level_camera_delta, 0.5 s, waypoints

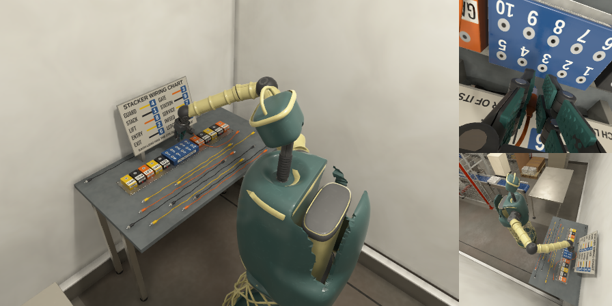R -298 1231 1671, -27 92 27, -68 2 -73, 14. Base. Camera 2212, 1 63 78, 100 -1 0

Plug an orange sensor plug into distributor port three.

R494546494500500500487 B500500500
